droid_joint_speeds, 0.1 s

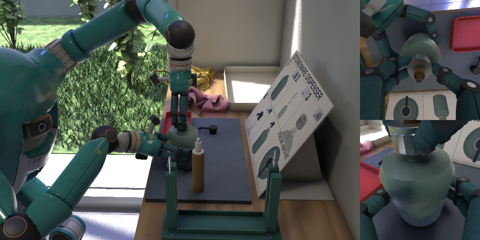R joints 78 45 -48 121 26 -53 134, 560 62 68, 63 68 -38, 73 -69 -1, 78, tips 0 -50 145, 12 45 146, -12 46 147. L joints 148 48 -106 79 -56 83 150, 562 68 152, 1 -1 -100, -11 99 -1, 31, tips 0 25 146, 12 -23 147, -12 -23 147. Torso joints 352. Base. Camera 857 -875 651, -27 85 -45, 96 30 -2

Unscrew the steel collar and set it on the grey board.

[0.00, 0.00, 0.00, 0.00, 0.00, -0.01, 0.00, 0.50, 0.000, 0.000, 0.000, 0.000, 0.000, 0.000, 0.000, 0.000, 0.000, -0.03, 0.03, 0.07, 0.01, -0.01, 0.01, -0.23, 0.72, 0.000, 0.020, 0.002, 0.000, -0.016, 0.003, 0.000, -0.016, 0.003, 0.000, 0.000, 0.000, 0.00]
